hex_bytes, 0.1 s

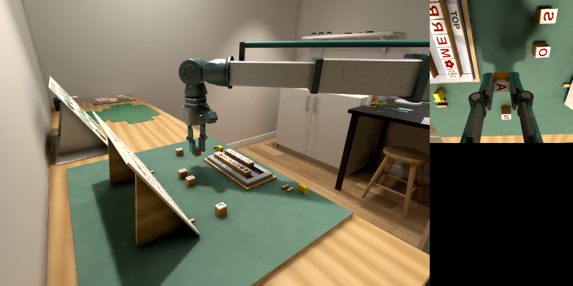R -57 282 653, 0 100 0, -83 0 -55, 21. Base. Camera 370, 0 38 93, 100 1 0

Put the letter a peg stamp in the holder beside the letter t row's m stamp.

90470C803800800800DFC800800800
